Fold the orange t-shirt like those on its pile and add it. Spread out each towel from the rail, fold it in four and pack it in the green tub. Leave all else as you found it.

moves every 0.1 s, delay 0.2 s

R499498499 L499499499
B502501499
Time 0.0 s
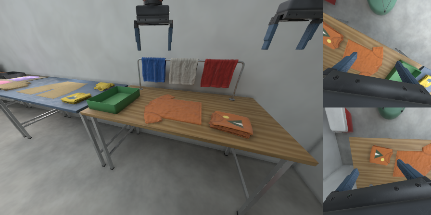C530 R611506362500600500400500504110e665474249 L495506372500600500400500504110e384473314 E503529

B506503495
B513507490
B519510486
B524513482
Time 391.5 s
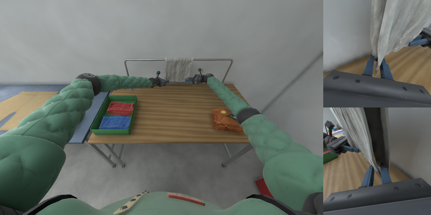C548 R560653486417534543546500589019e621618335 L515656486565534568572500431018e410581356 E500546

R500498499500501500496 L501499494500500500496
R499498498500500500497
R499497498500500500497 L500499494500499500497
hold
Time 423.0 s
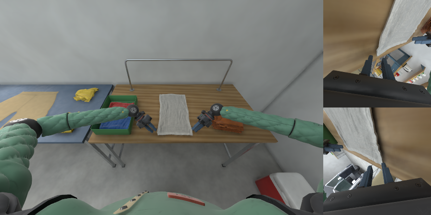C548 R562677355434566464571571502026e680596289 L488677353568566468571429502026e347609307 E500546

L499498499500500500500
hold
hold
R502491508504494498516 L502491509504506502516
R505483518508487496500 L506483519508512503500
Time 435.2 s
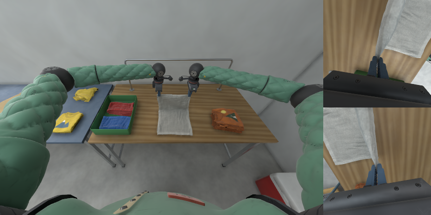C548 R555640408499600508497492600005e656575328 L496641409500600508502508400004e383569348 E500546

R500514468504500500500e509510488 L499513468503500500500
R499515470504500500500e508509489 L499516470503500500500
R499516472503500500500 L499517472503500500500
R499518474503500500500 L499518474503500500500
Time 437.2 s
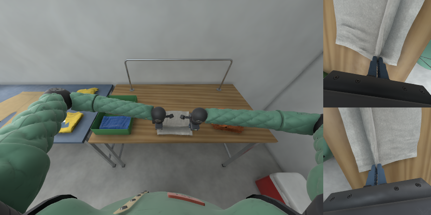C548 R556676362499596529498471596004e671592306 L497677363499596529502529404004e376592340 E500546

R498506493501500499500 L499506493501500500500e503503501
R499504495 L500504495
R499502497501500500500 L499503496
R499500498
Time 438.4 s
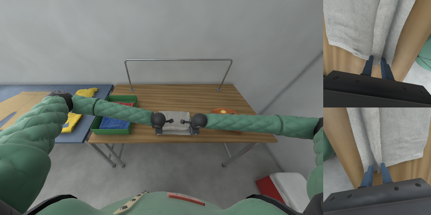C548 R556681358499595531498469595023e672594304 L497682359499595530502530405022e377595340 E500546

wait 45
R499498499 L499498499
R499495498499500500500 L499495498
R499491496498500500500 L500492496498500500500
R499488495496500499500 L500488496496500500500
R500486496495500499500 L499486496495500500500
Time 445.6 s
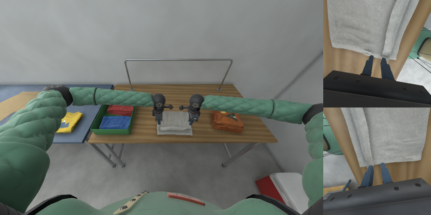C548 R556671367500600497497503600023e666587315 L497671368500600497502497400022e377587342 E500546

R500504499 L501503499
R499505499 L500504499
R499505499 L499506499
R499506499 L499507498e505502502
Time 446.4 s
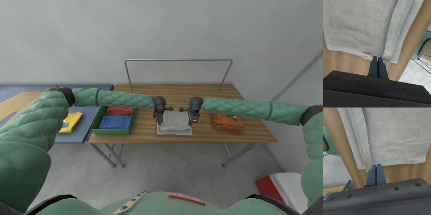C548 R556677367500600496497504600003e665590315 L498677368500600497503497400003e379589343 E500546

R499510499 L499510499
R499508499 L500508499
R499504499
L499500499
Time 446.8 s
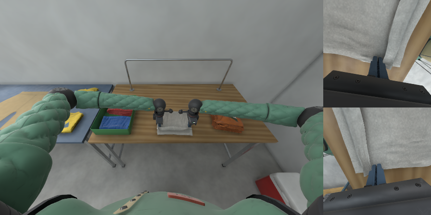C548 R556682367500600496497504600003e664592315 L498682368500600496503496400003e380592342 E500546

hold
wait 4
R499499499 L500500499
R499500499
L499500499
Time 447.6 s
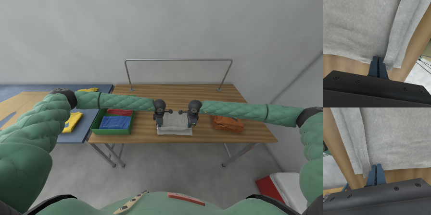C548 R556683367500600497497503600003e664593315 L498683368500600497503497400003e380593342 E500546

R499500499 L499500499
R499500499 L499501499
R500500499 L499501499
R500500499
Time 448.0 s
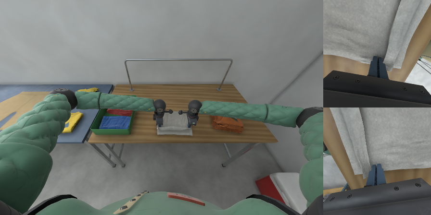C548 R556683367500600497497503600003e664593315 L498683368500600497503497400003e380593342 E500546

R499500499 L499500499
hold
hold
R499500497500500501540 L499500497500500500540
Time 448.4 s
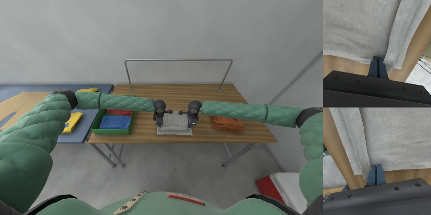C548 R556684367500600497497503600003e664593315 L498684368500600497503497400003e380593342 E500546

R499499489500500501540 L499500490500500500540
R499499481500500500540 L499499481500500500540
R500499478500500499540 L500499478500500500540
R500500478500500500540 L500500479500500500540
R500500484500500500540 L499500483500500500540
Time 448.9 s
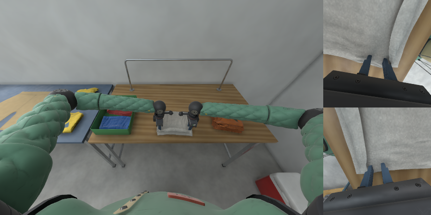C548 R556684363500600497497503600034e665593313 L498683364500600497503497400042e379594341 E500546

R499500490499500500520 L499500490500500500524
L499501495
R499500498
hold
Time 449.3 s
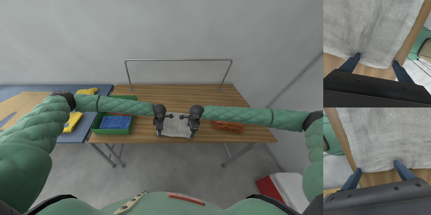C548 R556684357500600497497503600092e667594311 L498683358500600497503497400092e378595341 E500546

hold
R499495498500499500500 L499495498500501500500
R499490498501498500500 L499490499500502500500
R499486499502497500500 L499486500501503500500
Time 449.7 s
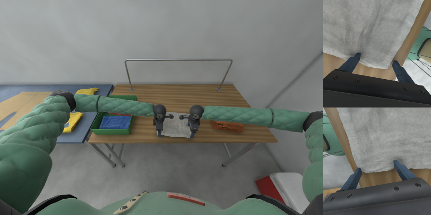C548 R556684357500600497497503600092e667594310 L499684358500600497503497400092e378595341 E500546

R499484499502495500500 L499484501502505500500
R497484498501490500500 L499485505502510500500
R494486497501487500500 L499487510501513500500
R495492498501491500500 L499492507500509500500
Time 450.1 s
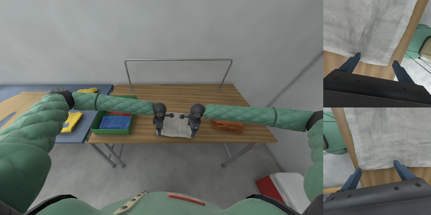C548 R556679356499600499492501600092e669592310 L498679358500600499498499400092e378592341 E500546

R498497499
L499499499
hold
R498498499500498499460 L499498501500501500460
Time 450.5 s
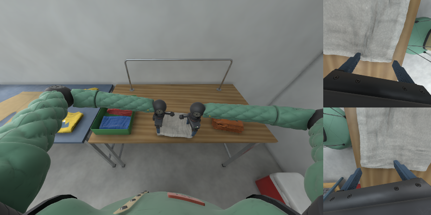C548 R555676356499600500480500598092e668590310 L498676361500600500485500401092e378589342 E500546

R492494497500492499460 L499495512500507500460
R486490495500486500460 L500491523500514500460
R482490495500484500460 L500491529500517500480
R480491495500483500500e486497518 L500493529500517499500
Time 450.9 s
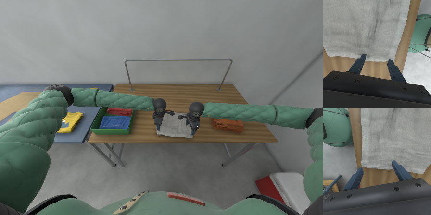C548 R553674355500600500472500596071e667590312 L498674365499600500478500402053e378588343 E500546

R480494496500483500500 L500494526500517499500
R481496497500483500500 L500496523501518500500
R483498498500485500500 L501498519501517500500e511494507
R483498499500485500500 L501498517500517500500e511493507
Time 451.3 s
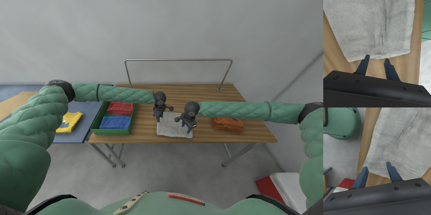C548 R544672353500600500448500585046e663589318 L499672377500600500453500412042e381583345 E500546

R483499499500485500500 L501498516500517500500e509497505
R482499499500485500500 L501499516500517500500e510499505
R482499499500484500500 L501499514500517500500
R482498499500484500500 L501498514501517500500
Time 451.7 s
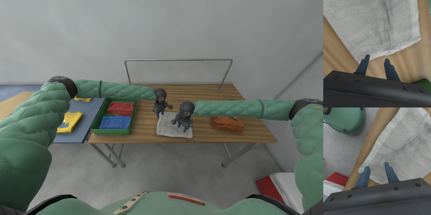C548 R537672353500600500430500571042e657589323 L499672385500600500431500427042e384580347 E500546

R481498499500485500500 L501498513501517500500
R481498499500486500500 L501498512500517500500
R479498499500485500500 L501498511500517500500
R479499499500485500500 L501499510500516500500
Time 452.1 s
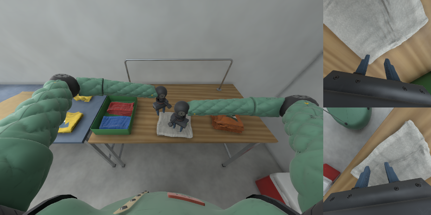C548 R531671353500600499416500555042e651589329 L500672391500600500417500445042e387578349 E500546

R478499499500486500500 L501499508500517499500
R477499500500487499500 L501499507500516499500
R474500500500489499500e473501519 L500500507500514499500
R473502501500491499500e471501519 L500502506501513498500
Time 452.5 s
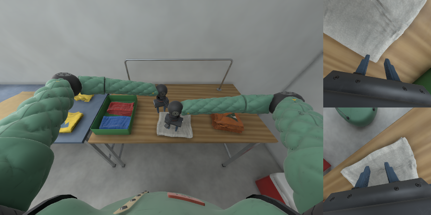C548 R521671353500600499405500533042e643589335 L501672396500600500404500471042e389577350 E500546

R471504502500491498500 L500504506501514498500
R470505502500491498500 L500505505500513499500
R471505503500492499500 L500504504500512499500
R475505502500493499500 L500503503500510498500
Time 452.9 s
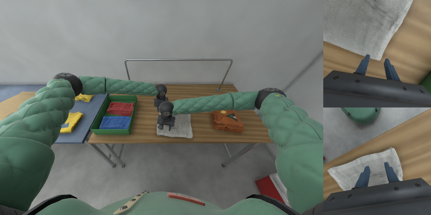C548 R509673354503600499402503518042e631590343 L501674399502600500400502492042e390577350 E500546

R481504501500495499500 L500502501500508499500
R487502500500497500500 L500501500501505499500
R494500500500498500500 L501500500501503499500
L501499499500501500500
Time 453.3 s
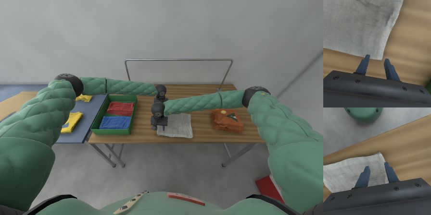C548 R499676355504600499400504509042e620592348 L501676400504600499400504506042e391578350 E500546

R500498499
hold
hold
hold
hold
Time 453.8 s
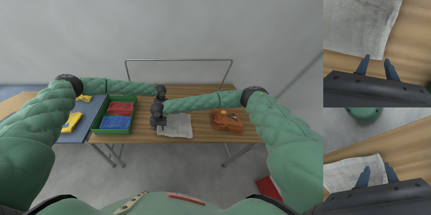C548 R498676355504600499400504507042e618592349 L502676400504600500400504508042e391579350 E500546

R501498498
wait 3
R500502499 L500501499
R500505498501500500500 L500504498
R500508496 L500507497
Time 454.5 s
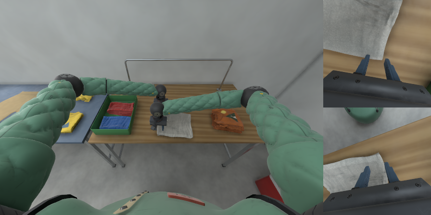C548 R498676355504600499400504508042e618592349 L501676400504600500400504508042e391579350 E500546

R500509495 L501508497
R500509496 L501508497
R500508496 L501507497
R500506497 L501505497
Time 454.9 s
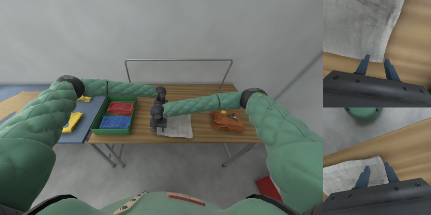C548 R498680353504600500400504508042e618594349 L502680400504600500400504508042e391580350 E500546

R500503498 L500503498
R500501498
L500499499
hold
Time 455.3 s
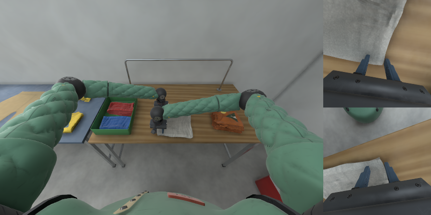C548 R498683353504600500400504508042e617596348 L502683399504600499400504508042e392582350 E500546

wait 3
R500500499 L500500499
R500502499 L500502499
R500503499 L500503499
R500503499 L500503499
R500503499 L500503499
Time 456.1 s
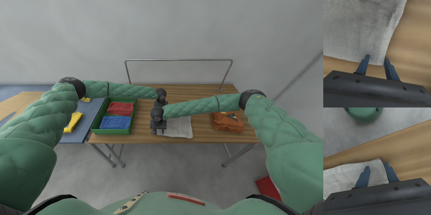C548 R498683353504600500400504508042e617597348 L502683399504600500400504508042e392583350 E500546

R500503499 L501503499
R500503499 L500503499
hold
hold
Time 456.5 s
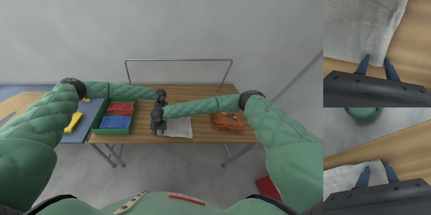C548 R498685353504600500400504508042e617597348 L502685400504600500400504508042e392584350 E500546

hold
R500501499500500501497 L500502498500500501497
R501502499500500501508 L501502498
L502503498
R502502499500501500497 L501503499500500500497
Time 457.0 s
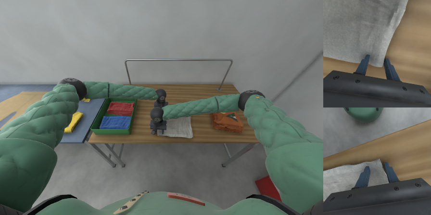C548 R498685353505600500400505507042e617597348 L502685400505600500400505508042e393584350 E500546

L501502498
R502502499500500501500 L501503498500500501497
R503502499500500501497 L502503499
L502503499500500501497
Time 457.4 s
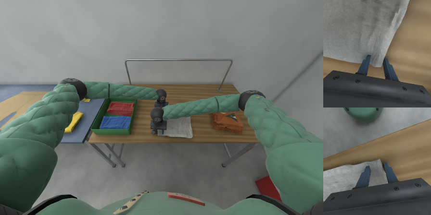C548 R499685353505600500400505508037e617597348 L503685400505600500400505508036e393584350 E500546

R503502499500500501497 L502503498
L501503498500500500497
R503503499500500500497 L502503498
L502502498500500501497
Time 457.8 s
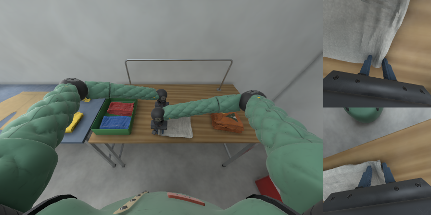C548 R500685353504600500400504508030e618597348 L504685400504600500400504508030e394584351 E500546

R502503499501500500497 L502503498
R503502499 L501503498500500500497
R503502499500500501497 L501503498500500500500
L501503498500500501497
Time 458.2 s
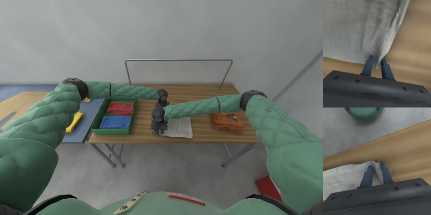C548 R500685353505600500400505508024e619597348 L504685400504600500400504508023e394584351 E500546

R501503499500500500497
R501503499500500500500 L500503499500500500497
R500503499500500501497
L499503498500500500497
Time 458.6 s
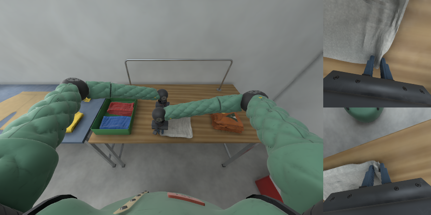C548 R501685353505600500400505508018e619597348 L505685400504600500400504508018e395584351 E500546

R500503499500500500497
hold
hold
R499502498500500501494 L499503499500500501494
